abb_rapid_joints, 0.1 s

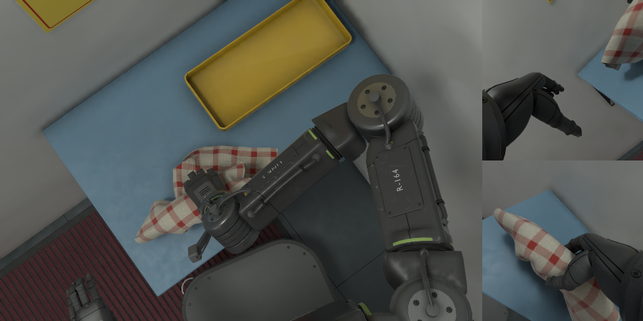R joints 70 24 -111 123 28 -81 99, 354 0 104, -13 -3 -99, 96 23 -13, 49, tips 17 8 104, 17 71 105, 3 69 105, -10 65 102, -24 65 92. L joints -36 65 -43 136 -62 -68 104, 268 253 90, 45 8 -89, -89 -8 -46, 74, tips 13 5 105, 17 -81 107, 3 -83 105, -11 -83 102, -23 -82 89. Torso joints 872. Base. Camera 257 -40 1296, 12 -4 -99, -40 -92 -1
T_ROB_R: MoveAbsJ [69.7,23.5,-110.7,123.2,27.8,-80.9,98.9], vmax, fine, tool0;
T_ROB_R: g_MoveTo 48.9;
T_ROB_R: Set_thumb [16.7,8.3,104.3];
T_ROB_R: Set_index [17.4,70.7,105.2];
T_ROB_R: Set_middle [3.1,68.9,105.4];
T_ROB_R: Set_ring [-10.4,65.5,102.1];
T_ROB_R: Set_little [-23.6,64.9,91.5];
T_ROB_L: MoveAbsJ [-35.7,64.6,-43.1,135.8,-62.1,-67.6,103.8], vmax, fine, tool0;
T_ROB_L: g_MoveTo 74.4;
T_ROB_L: Set_thumb [12.7,5.0,104.7];
T_ROB_L: Set_index [17.1,-80.9,106.7];
T_ROB_L: Set_middle [3.3,-83.1,105.5];
T_ROB_L: Set_ring [-10.8,-83.3,102.4];
T_ROB_L: Set_little [-23.2,-82.1,88.8];
Set_torso [871.7];
Set_base [0.0,0.0,0.0];

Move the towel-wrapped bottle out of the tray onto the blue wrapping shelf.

T_ROB_R: MoveAbsJ [72.7,16.5,-113.9,121.0,33.6,-80.5,104.0], vmax, fine, tool0;
T_ROB_R: g_MoveTo 34.1;
T_ROB_R: Set_thumb [17.2,52.2,89.4];
T_ROB_R: Set_index [17.4,45.0,100.1];
T_ROB_R: Set_middle [3.9,55.1,102.3];
T_ROB_R: Set_ring [-10.3,60.5,101.5];
T_ROB_R: Set_little [-23.5,63.2,91.7];
T_ROB_L: MoveAbsJ [-35.7,64.6,-43.1,136.0,-62.0,-67.6,103.6], vmax, fine, tool0;
T_ROB_L: g_MoveTo 74.2;
T_ROB_L: Set_thumb [12.6,4.6,104.4];
T_ROB_L: Set_index [17.3,-83.3,105.6];
T_ROB_L: Set_middle [3.5,-83.0,105.2];
T_ROB_L: Set_ring [-10.9,-82.7,102.7];
T_ROB_L: Set_little [-23.5,-82.4,88.8];
Set_base [0.0,-0.1,0.0];
